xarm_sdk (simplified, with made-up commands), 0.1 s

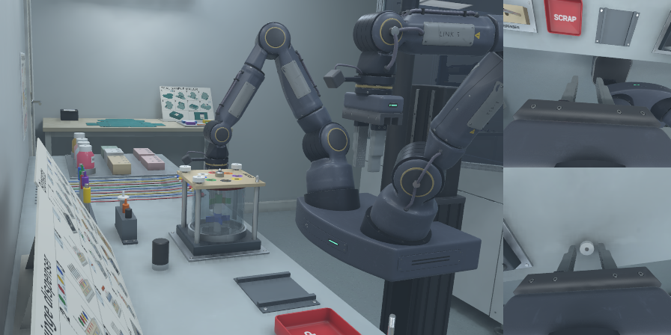R 370 -292 25, 0 0 -100, -9 -100 0, 42. L 309 340 280, 0 0 -100, 0 -100 0, 34. Base. Camera 838 1057 432, -39 -90 -19, -92 39 5
right.set_servo_cartesian([370.2, -292.2, 24.5, 179.9, 0.0, -5.3])
right.set_gripper_position(325)
left.set_servo_cartesian([309.0, 340.2, 280.0, 180.0, 0.1, 0.0])
left.set_gripper_position(259)
base.move(0.0, 0.0, 0.0)

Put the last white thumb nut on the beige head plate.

right.set_servo_cartesian([369.8, -291.8, 16.9, 179.9, 0.0, -5.3])
left.set_servo_cartesian([308.8, 340.0, 280.1, 180.0, 0.0, 0.1])
base.move(0.2, 0.0, 0.0)
